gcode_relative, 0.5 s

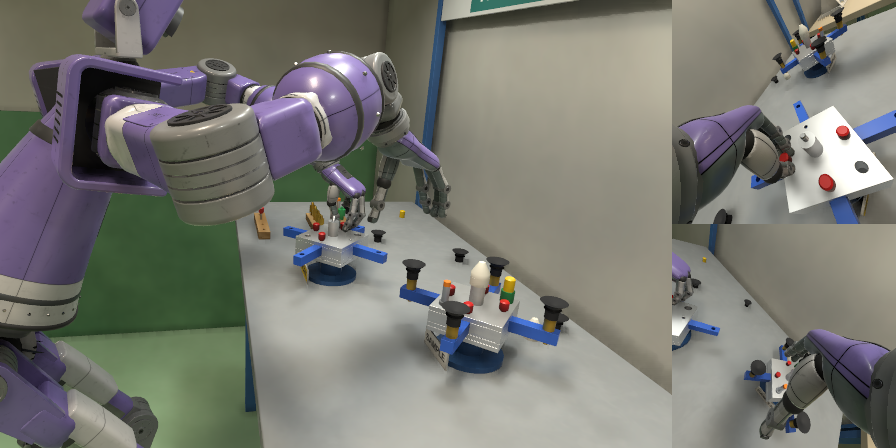R 433 -369 251, 0 0 -100, 100 0 0, 96, tips 15 -12 123, 21 106 124, 4 106 125, -13 107 122. L 550 -42 114, 0 0 -100, -54 84 -1, 8, tips 15 -32 124, 24 -53 126, 6 -56 125, -10 -42 56. Base. Camera -81 -939 468, 53 79 -31, 84 -54 6

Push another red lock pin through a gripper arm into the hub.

T2 G91 G1 X0.0 Y0.0 Z0.0 A0.0 B0.0 C0.0 S15.1
T2 M100 (thumb) -0.4 10.4 2.4
T2 M100 (index) 1.1 -8.5 1.8
T2 M100 (middle) 0.0 -7.5 2.3
T2 M100 (ring) 0.0 1.7 -0.1
